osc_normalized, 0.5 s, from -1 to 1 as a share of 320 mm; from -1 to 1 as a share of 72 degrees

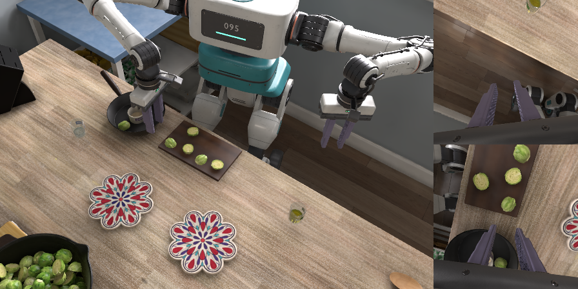R 446 -128 79, 0 0 -100, 100 -8 0, 40. L 349 390 128, 0 0 -100, 34 -94 0, 35. Base. Camera 1140 329 978, -60 -22 -77, -37 93 3

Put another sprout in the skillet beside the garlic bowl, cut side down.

[0.007, 0.148, -0.056, 0.000, 0.000, -0.374, 0.38, 0.000, 0.000, 0.000, 0.000, 0.000, 0.000, 0.45, 0.000, 0.000, 0.000]
